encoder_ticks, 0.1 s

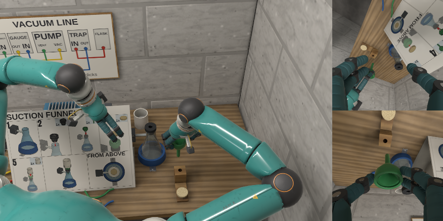R joints 113 83 -68 122 -79 77 123, 465 -172 205, 31 22 -93, -57 82 0, 42, tips 0 -30 145, 12 29 146, -12 30 147. L joints 133 55 -58 116 -68 93 152, 355 13 319, 27 -21 -94, 59 81 -1, 68, tips 0 43 146, 12 -42 147, -12 -42 147. Torso joints 433. Base. Camera -308 -389 1097, 69 23 -68, 32 -95 0
3330,2989,1278,3433,1148,2926,3445,42,0,-30,145,12,29,146,-12,30,147,3562,2677,1390,3374,1279,3111,3773,68,0,43,146,12,-42,147,-12,-42,147,433,0,0,2048

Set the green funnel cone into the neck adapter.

3403,2932,1275,3337,1212,2974,3347,27,0,-12,141,12,16,143,-12,16,144,3568,2677,1393,3371,1281,3115,3773,68,0,43,146,12,-42,147,-12,-42,147,431,0,0,2048
